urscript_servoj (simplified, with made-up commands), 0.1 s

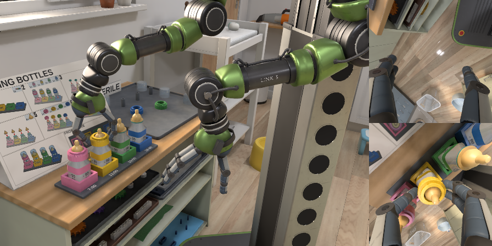R joints -25 9 72 -6 -52 -167, 494 -37 115, -19 -5 -98, -95 -25 19, 47, tips 0 -32 145, 12 32 147, -12 32 147. L joints 0 -29 107 0 -100 0, 258 220 119, 30 0 -95, -95 0 -30, 126, tips 0 75 145, 12 -74 147, -12 -74 147. Torso joints 784. Base. Camera 429 911 592, -18 -89 -41, -98 17 5
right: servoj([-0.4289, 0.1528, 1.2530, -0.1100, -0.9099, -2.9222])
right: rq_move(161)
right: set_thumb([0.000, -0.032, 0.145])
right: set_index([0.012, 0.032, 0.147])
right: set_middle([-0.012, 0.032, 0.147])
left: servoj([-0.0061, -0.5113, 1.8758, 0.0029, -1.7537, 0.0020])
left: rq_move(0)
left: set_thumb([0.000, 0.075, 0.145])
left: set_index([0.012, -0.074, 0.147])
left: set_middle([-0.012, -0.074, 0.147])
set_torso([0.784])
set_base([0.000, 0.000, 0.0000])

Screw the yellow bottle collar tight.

right: servoj([-0.4426, 0.1570, 1.2486, -0.2578, -0.9594, -2.6006])
right: rq_move(190)
right: set_thumb([0.000, -0.018, 0.142])
right: set_index([0.012, 0.020, 0.145])
right: set_middle([-0.012, 0.021, 0.145])
